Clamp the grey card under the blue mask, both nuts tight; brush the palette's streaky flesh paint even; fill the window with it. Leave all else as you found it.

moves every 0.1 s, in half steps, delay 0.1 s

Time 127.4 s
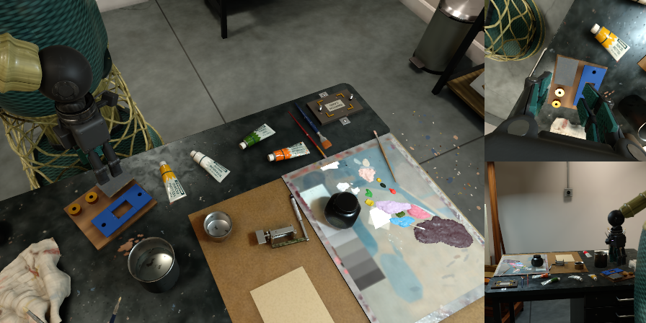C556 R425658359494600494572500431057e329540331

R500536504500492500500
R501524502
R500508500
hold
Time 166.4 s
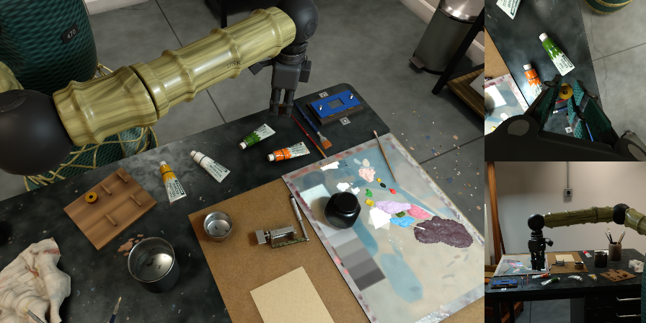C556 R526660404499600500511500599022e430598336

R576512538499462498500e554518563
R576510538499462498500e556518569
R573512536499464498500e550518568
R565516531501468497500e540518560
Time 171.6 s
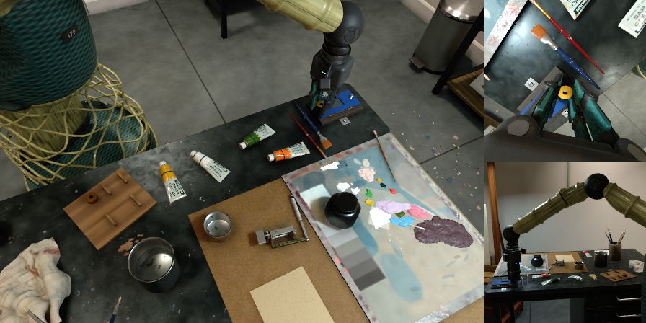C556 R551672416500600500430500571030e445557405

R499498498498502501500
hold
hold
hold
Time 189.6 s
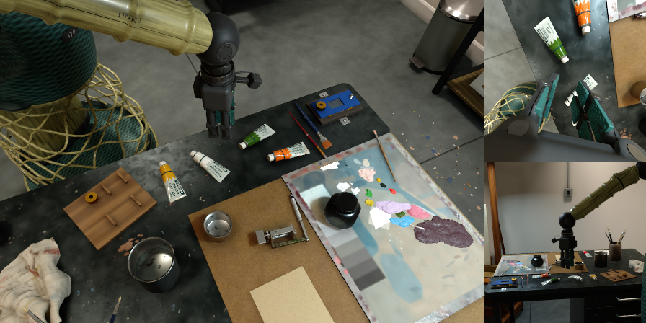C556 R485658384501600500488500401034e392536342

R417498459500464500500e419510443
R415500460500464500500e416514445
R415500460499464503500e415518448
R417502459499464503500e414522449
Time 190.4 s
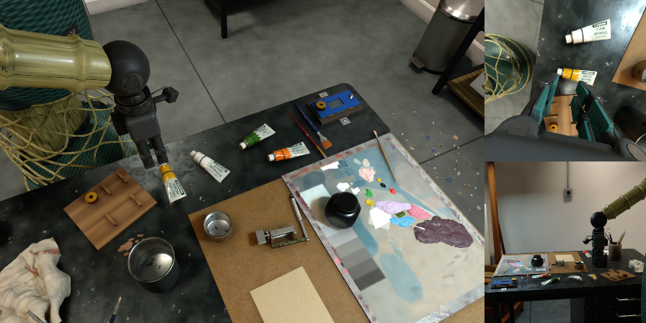C556 R445659365501600500546500411034e348547315

R417510459499466503500
R417512459498464501500
R417512459498464501500
R421512461499466503500e393576466
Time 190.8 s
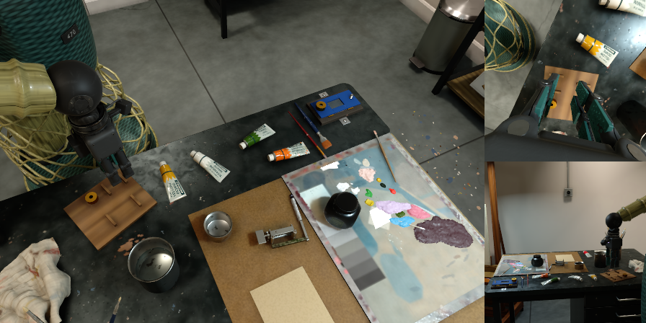C556 R427662356501600500568500427034e324560306

R430516465499472503500e407584469
R459528478498484501500e448574475
R486532492498494501500e488558479
R497522499e504532488
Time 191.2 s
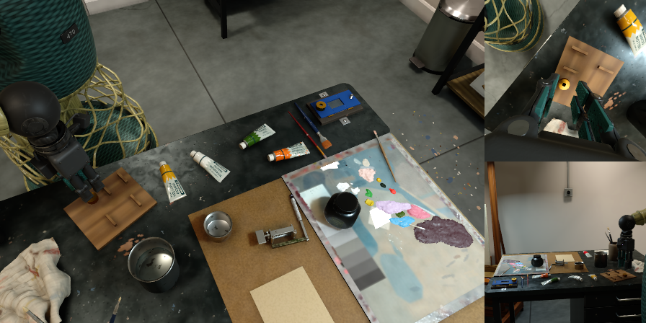C556 R415666350501600501580500440034e310577300

hold
hold
hold
R500512500
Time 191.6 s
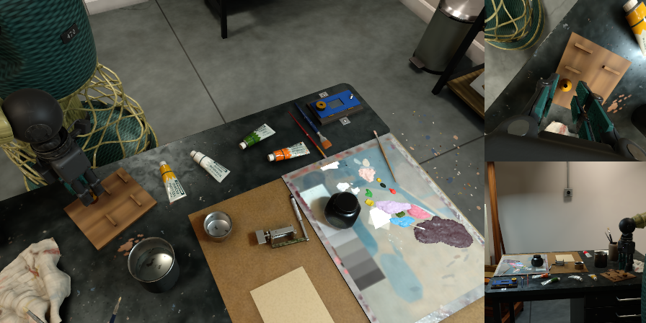C556 R415668350500600500580500440034e311578300

R499524498
R500526500
R500520500
R500518500
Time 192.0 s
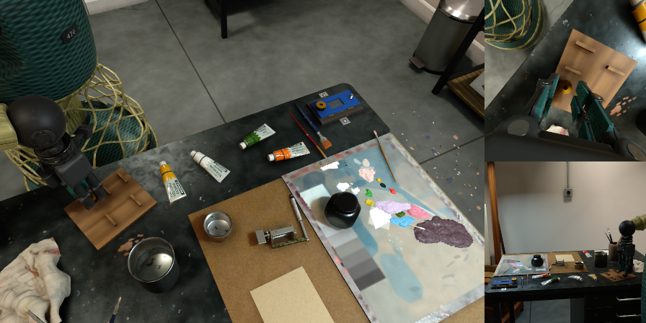C556 R415673350500600500580500440034e312579299

R500518500
hold
R501502502
hold
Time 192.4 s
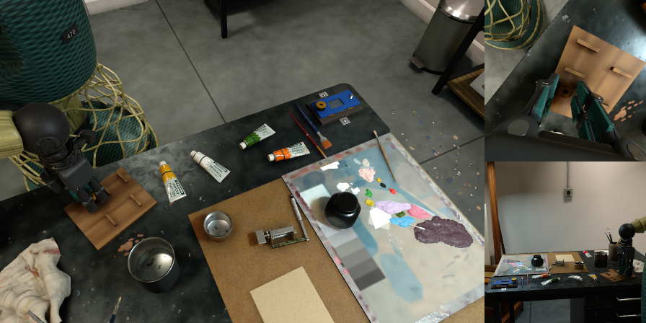C556 R415676350500600500580500440034e313579299

hold
R500500500500500500479
hold
hold
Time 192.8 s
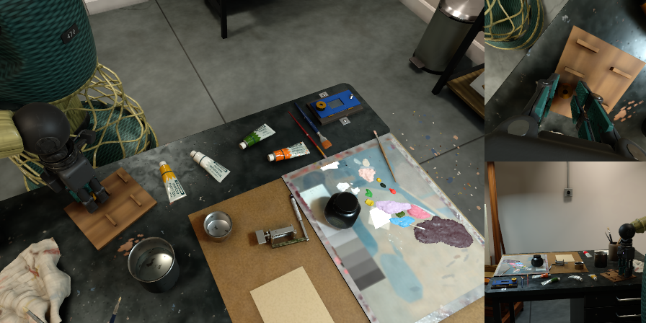C556 R415676350500600500580500440023e313579299

hold
hold
hold
R501474502e492498502
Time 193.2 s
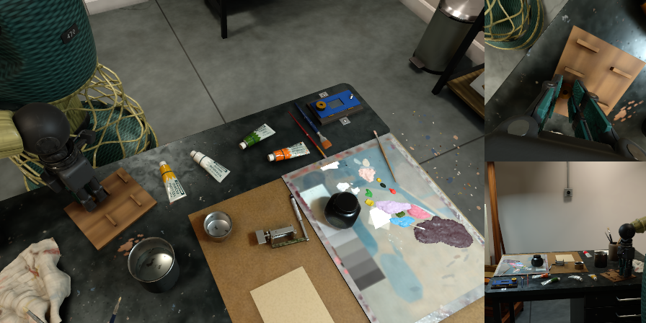C556 R415676350500600500580500440022e313579299

R508450505500496500500e491502501
R534444517500484500500e532470507
R563452532501474502500e580430517
R583466541499468503500e609420523
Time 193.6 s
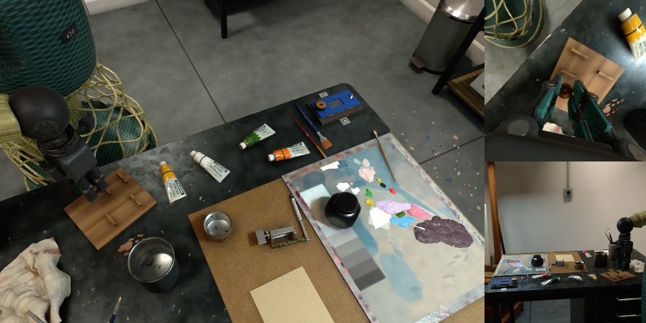C556 R422665353500600500586500449022e320571301

R589476547500464500500
R591482546501460497500
R591486543501460497500
R593486547502462499500e604472526
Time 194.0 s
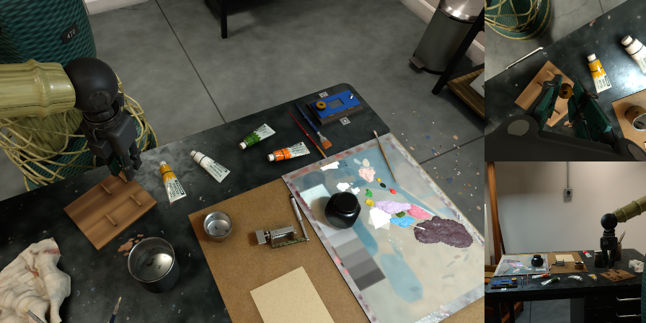C556 R442661363499600499597501475022e346558308

R593488547502462499500e602484525
R594492544501462497500e598488527
R591494543501462497500e595494529
R592494545502462499500e594498532
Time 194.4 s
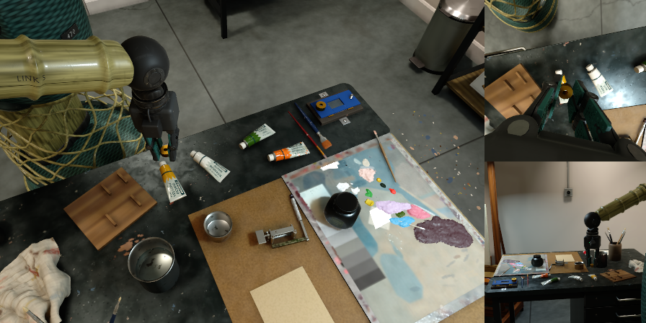C556 R462659373499600500600501503022e368555314

R592496545502462499500e592504533
R591498543501462497500e588508534
R593500542501460497500e586512535
R591500543501460497500e585516537
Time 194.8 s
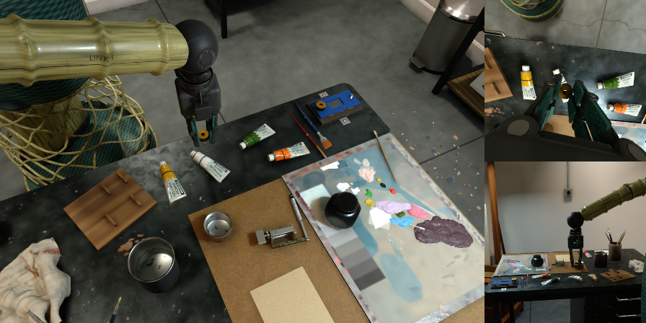C556 R482658382499600500595501532022e388556322

R591500543499462498500e584520538
R594500544499462498500
R594502544501462497500
R593500542501462497500
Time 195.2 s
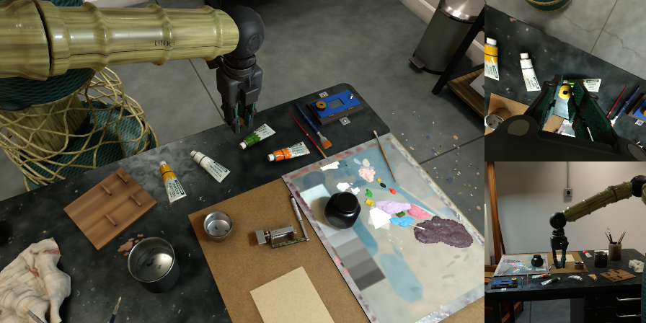C556 R502658392499600500581501558022e407561332

R590500541499462498500e573532545
R591500543499462498500
R593502542501462497500
R593502542501460497500
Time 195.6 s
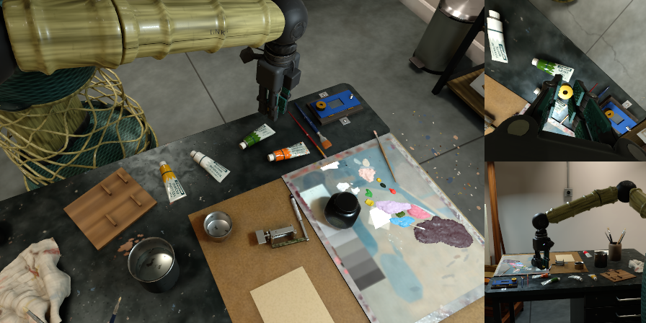C556 R522658402499600500561500579022e423568343

R591506543499462498500e569542557
R591506543499462498500
R591508543499462498500
R591510543501462497500
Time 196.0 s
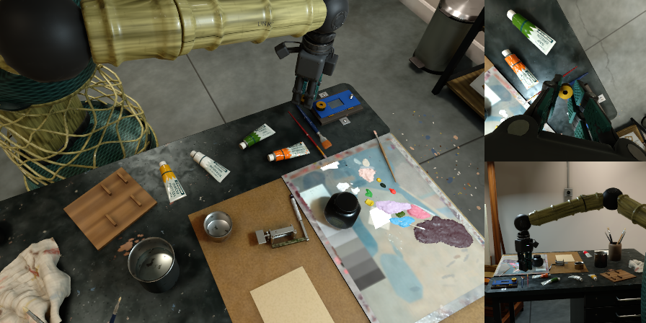C556 R542660412499600500536500593022e438577357

R593512542501462497500
R592512540499462498500e561562582
R592512540498462497500e560572588
R586514539498464497500e553566596
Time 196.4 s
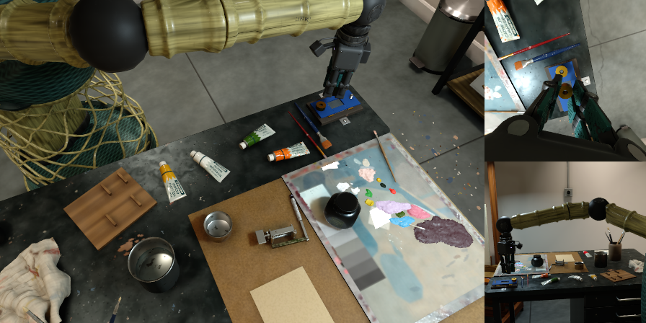C556 R562662421499600500508500600022e452590376

R577518535499468498500
R550528521498480497500
R523534507498490497500
R505522497
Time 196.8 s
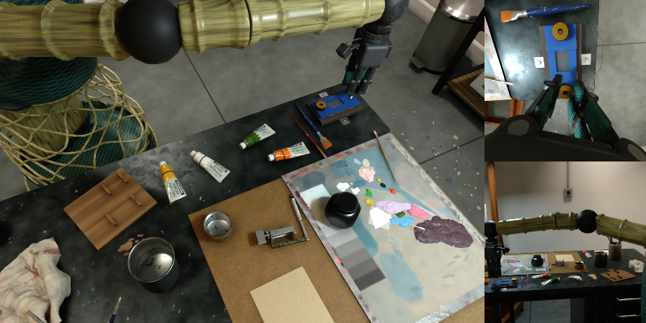C556 R573668427500600500491500600022e459601391

hold
hold
hold
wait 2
R500502500
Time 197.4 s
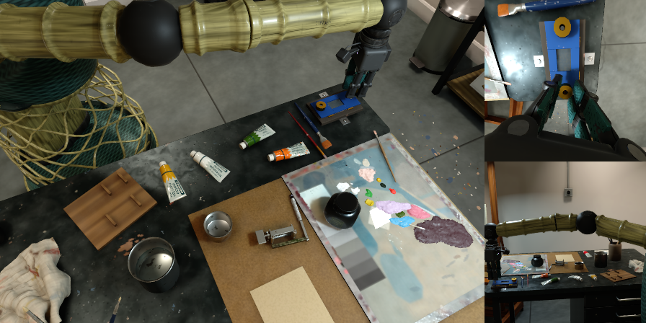C556 R573669427500600500491500600022e459601391

R502504499
R500506500
R500506500
R500504500
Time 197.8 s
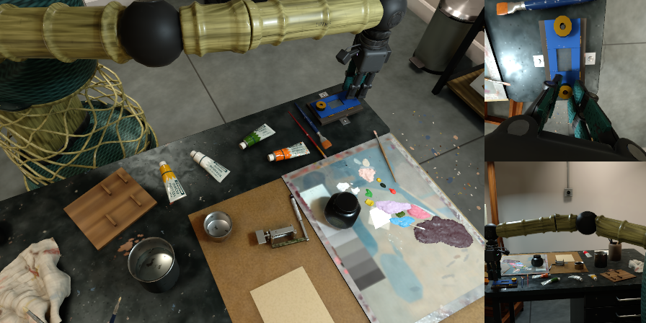C556 R573670426500600500491500600022e459602391

R500504500
R500508500
R500512500
hold
hold
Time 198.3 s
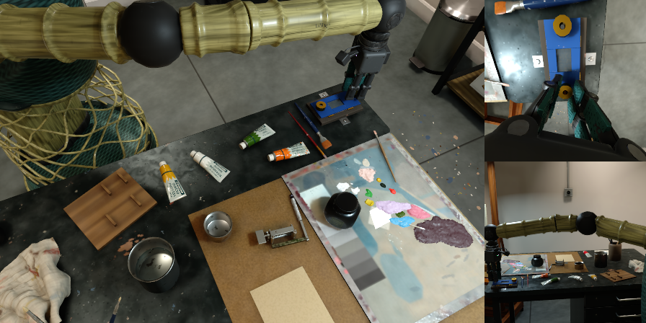C556 R573672427500600500491500600022e459602391

hold
R502500499500544500500
R502500499500588500500
R502500499500604500500
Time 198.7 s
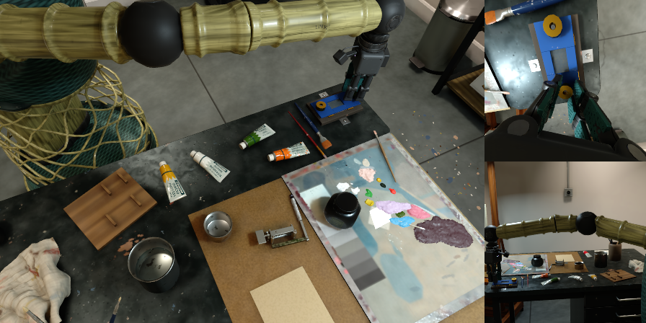C556 R573672427500600500523500597022e459601392

R502500499500606500500
R502500499500606500500
R502500499500608500500e500492504
R502500499500606500500
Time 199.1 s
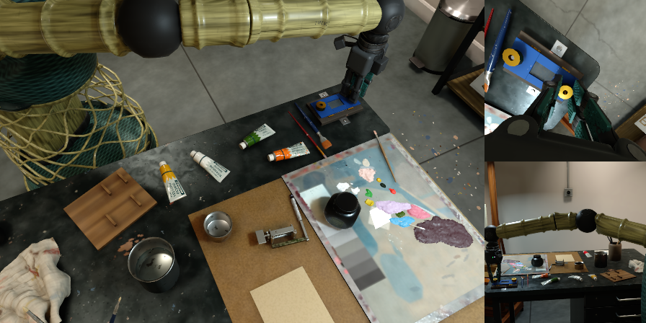C556 R573672426500600500586500552022e459598393

R502500499500606500500
R502500499498606501500
R502500499499606503500e499496510
R502500499501606502500
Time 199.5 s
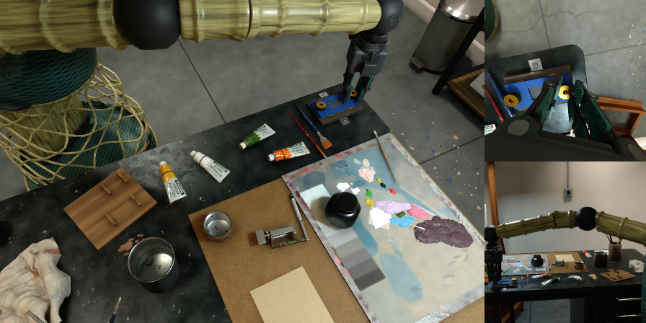C556 R573672426500600500597500476022e459596395

R502500499501606502500
R502500499500606500500
R500500500500606500500e501490509
R500500500501606502500
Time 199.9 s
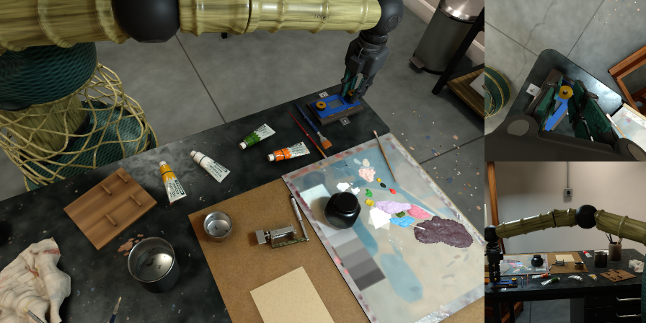C556 R573672426500600500551500414022e458593396

R500500500501606502500
R500500500501606502500
R500500500501606502500e502492511
R500500500501606502500
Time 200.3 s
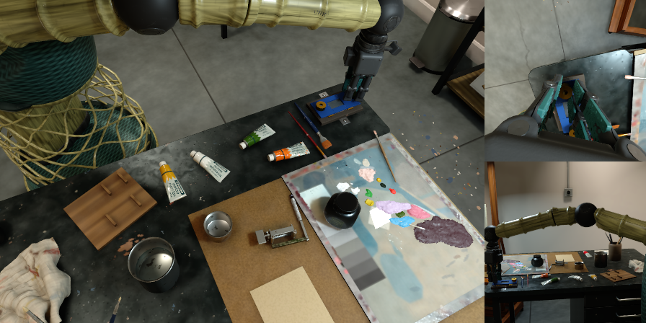C556 R573672426500600500473500404022e458590399

R500500500501604502500
R500500500499604503500
R500500500498604501500e502494515
R500500500500606500500
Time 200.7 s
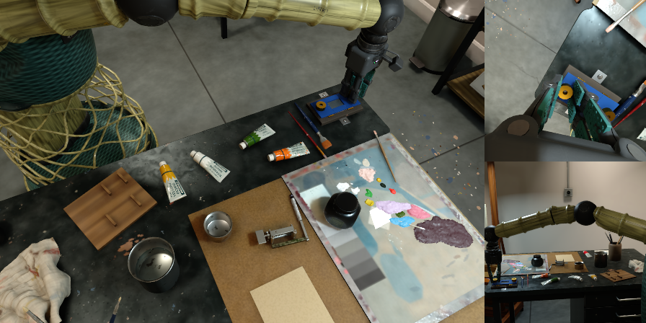C556 R573672426500600500412500452022e458588403

R500500500501604502500
R500500500499604503500
R500500500498604501500
R500500500498606501500e500494519
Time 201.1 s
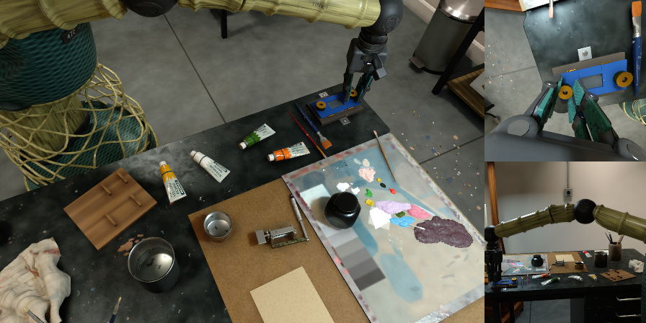C556 R573672426500600500402500519022e458586406

R500500500499606503500
R500500500501606502510
R500500500500576500509
R500500500500532500500
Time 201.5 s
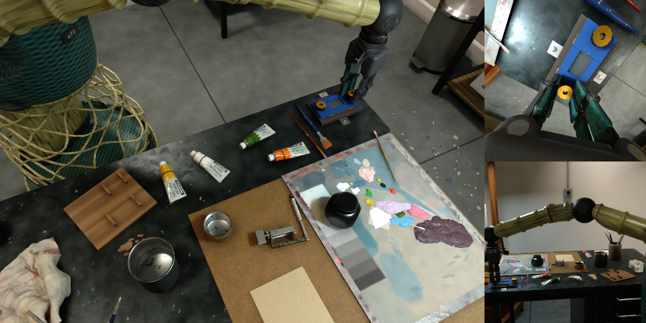C556 R573672426501600500447500584031e458583411

hold
hold
hold
R500500500500454500500
R500500500500408500500
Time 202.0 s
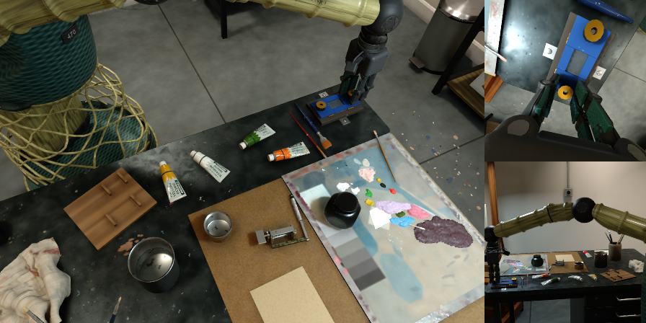C556 R573672426500600500445500584031e458584411

R500500500500394500500e502512476
R498500501500396500500
R499500498499396498500
R500498500499396498500e503512477
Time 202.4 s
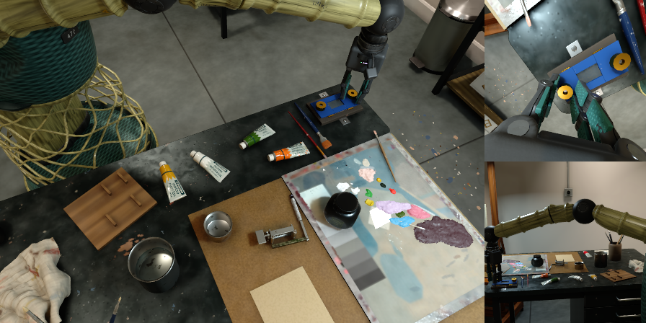C556 R573672426500600500402500519031e458586406

R500498500500396500500
R500500500500396500500
R499500503500396500500
R500498500500396500500
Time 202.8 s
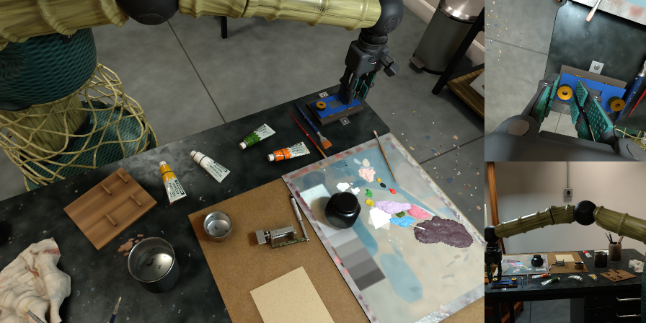C556 R573672426500600500412500452031e458588403

R501500497500394500500e500516481
R500500500500396500500
R498500501500396500500
R500500500502394499500
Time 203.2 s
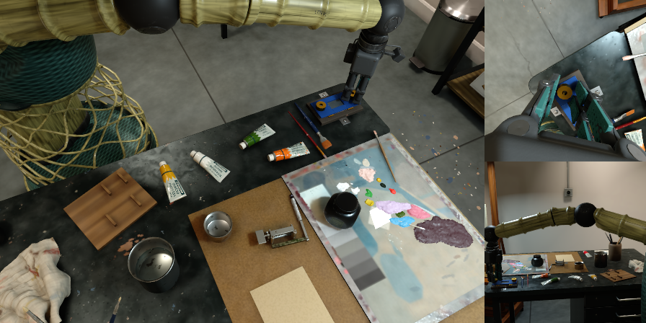C556 R573672426500600500472500404031e458591400

R500500500502396499500e500514484
R499500498499396498500
R498500501499396498500
R499498503500394500500e501516490
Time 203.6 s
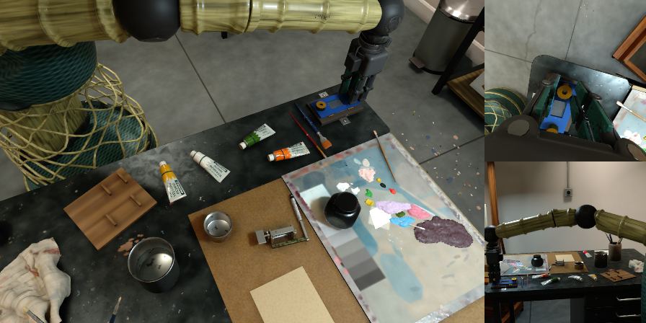C556 R573672426500600500558500418031e458593396

R500500500500396500500
R502502499500396500500
R500500500500396500500
R498500501500396500500e499516487
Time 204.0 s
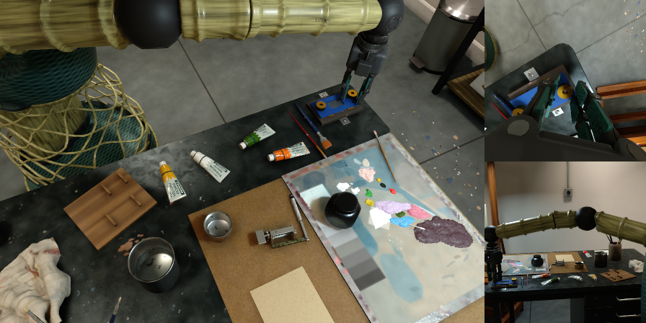C556 R573672426499600500599501484031e459596395

R499500498501396497500
R500500500501394497500
R501498502500394500500
R501500502500396500500e502514496
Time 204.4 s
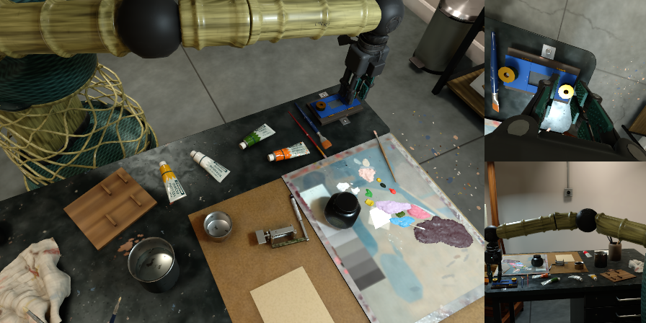C556 R573672426500600500580500559031e459599393

R500500500500396500500e500520488
R497500499500396500500e500526484
R500500500499396498500e502542480
R500500500500426500500e500540484
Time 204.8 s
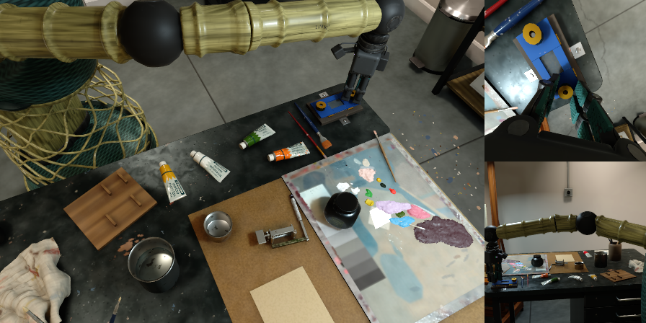C556 R573672427500600500514500599031e459605389

R499500498500470500500
hold
R500500500500500500482
hold
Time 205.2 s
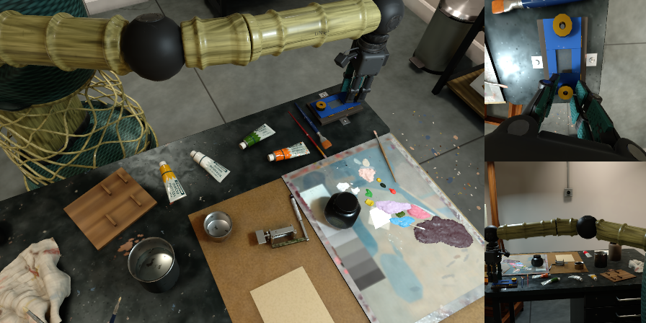C556 R573672426500600500491500600031e459607388

hold
hold
R500500500500502500500
R500500500500532500500e500480507
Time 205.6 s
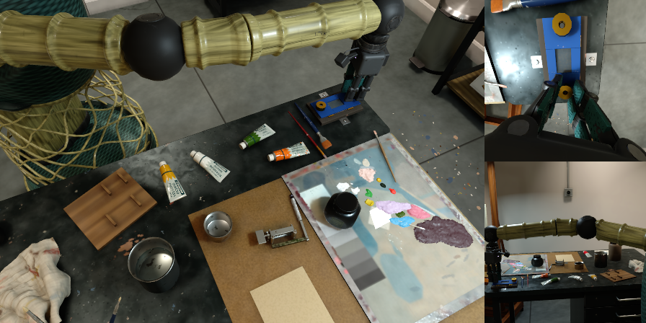C556 R573672427500600500491500600022e459607389

R500500500500574500500
R500500500500598500500
R500500500500604500500
R500500500498606501500
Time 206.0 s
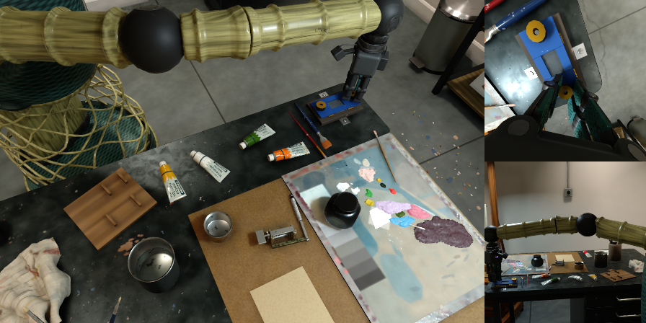C556 R573672427500600500536500593022e459603390

R500500500499604503500
R500500500501604502500e499492505
R500500500498604501500
R499500498498606501500e502492508
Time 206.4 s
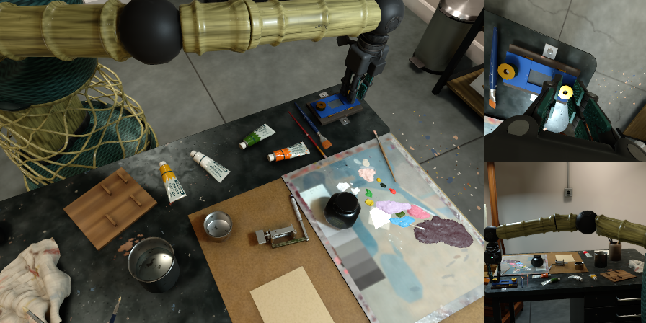C556 R573672427500600500592500539022e459600391

R500500500501606502500
R500500500501604502500
R500500500499604503500e499494510
R500500500499606503500
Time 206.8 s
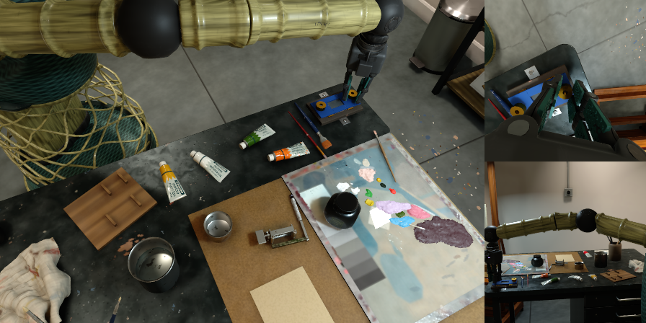C556 R573672426500600500588500453022e459597393

R500500500501606502500
R500500500501604502500e499490510
R500500500501604502500
R500500500501604502500e501492509
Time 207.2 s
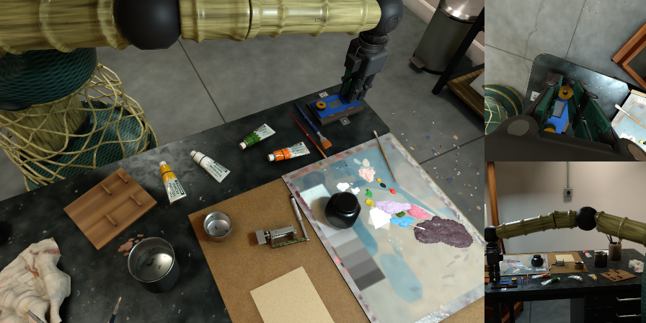C556 R573672426500600500537500407022e459595395

R500500500501606502500
R500500500501606502500
R500500500500604500500e499488510
R500500500500606500500
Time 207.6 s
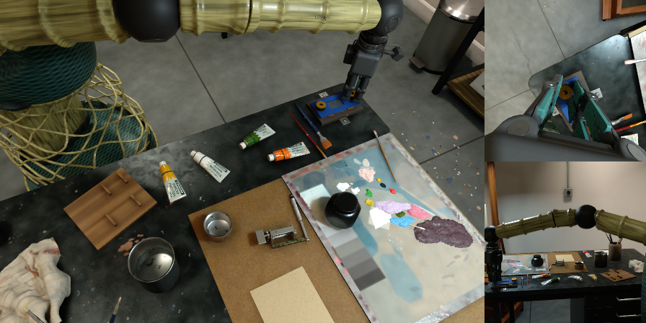C556 R573672426500600500452500413022e458592397

R500500500500606500500e502490511
R500500500499604503500
R500500500501604502500
R500500500498606501500e500490516
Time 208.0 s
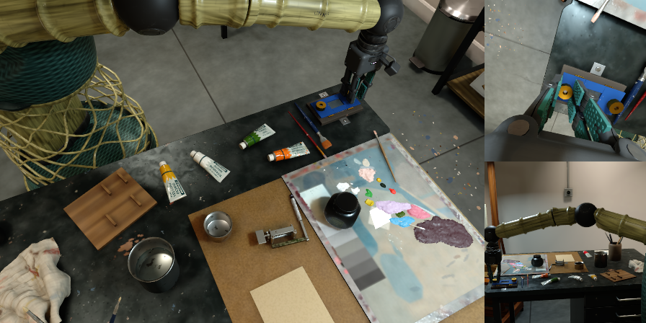C556 R573672426500600500404500473022e458589400

R500500500498604501500
R500500500501604502500
R500500500501604502500
R500500500501606502500
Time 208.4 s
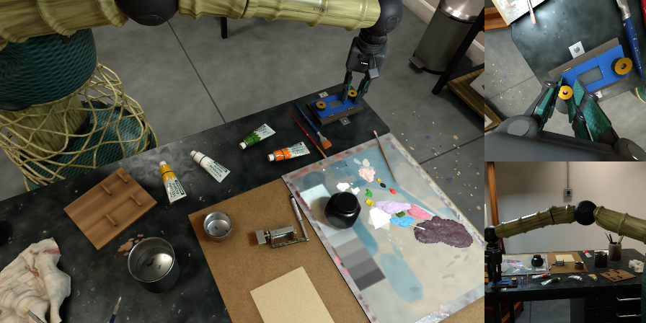C556 R573672426501600500414500550022e458586404

R500500500499588503510
R500500500498548501509
R500500500500514500500
hold
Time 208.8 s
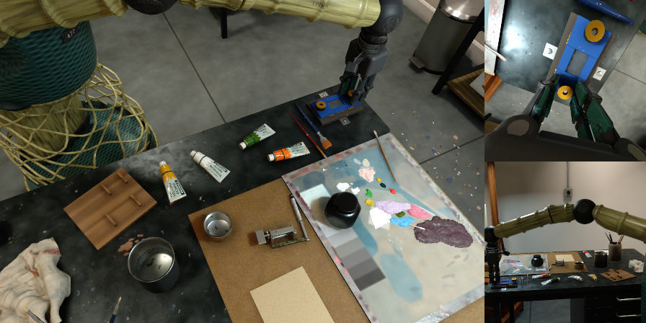C556 R573673426500600499450501586031e458585407

hold
hold
R501498502500456500500
R500498500500412500500
